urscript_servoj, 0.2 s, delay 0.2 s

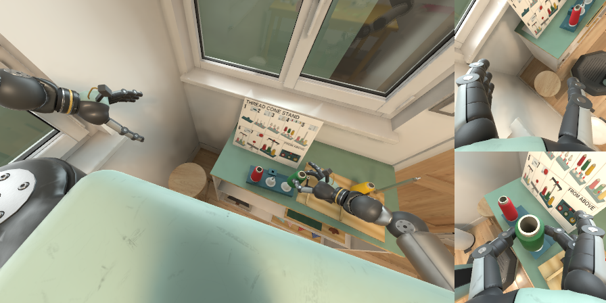R joints -17 55 -8 120 -39 -7 131, 442 -200 215, 47 64 -60, 80 -59 0, 41, tips 0 -30 145, 23 78 145, 0 29 146, -23 79 145. L joints 84 126 -75 138 -53 22 138, 354 421 463, 56 -36 -75, -80 -49 -36, 126, tips 0 76 145, 23 -74 147, 0 -74 147, -23 -74 147. Torso joints 846. Base. Camera 115 22 837, 48 16 -86, 32 -95 0
servoj([-0.3007, 0.9654, -0.1359, 2.0892, -0.6871, -0.1140, 2.2797]) # right
rq_move(172) # right
set_thumb([0.000, -0.030, 0.145]) # right
set_index([0.023, 0.078, 0.145]) # right
set_middle([0.000, 0.029, 0.146]) # right
set_ring([-0.023, 0.079, 0.145]) # right
servoj([1.4721, 2.2026, -1.3029, 2.4018, -0.9305, 0.3790, 2.4043]) # left
rq_move(0) # left
set_thumb([0.000, 0.076, 0.145]) # left
set_index([0.023, -0.074, 0.147]) # left
set_middle([0.000, -0.074, 0.147]) # left
set_ring([-0.023, -0.074, 0.147]) # left
set_torso([0.846])
set_base([0.000, 0.000, 0.0000])

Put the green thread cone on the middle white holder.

servoj([-0.0454, 0.8704, -0.3265, 2.0137, -0.8421, -0.1213, 2.2249]) # right
rq_move(201) # right
set_thumb([0.000, -0.016, 0.141]) # right
set_middle([0.000, 0.008, 0.140]) # right
set_ring([-0.023, 0.078, 0.145]) # right
servoj([1.4726, 2.2038, -1.3037, 2.4022, -0.9296, 0.3801, 2.4035]) # left
set_base([0.000, 0.000, 0.0001])
